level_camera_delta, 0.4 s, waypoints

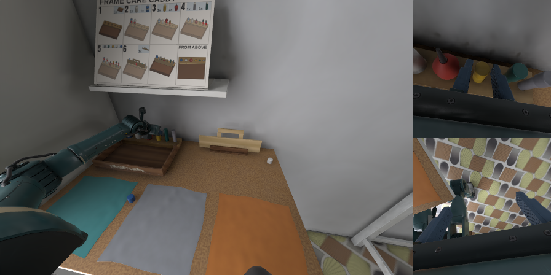R 404 294 17, -1 100 0, 95 1 -31, 110. L -272 389 648, 11 64 76, 99 1 -16, 32. Base. Head 18 33. Camera 474, 0 55 84, 100 0 0

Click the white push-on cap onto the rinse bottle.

R500500500500500499500 L500495475499501500500 B500500500
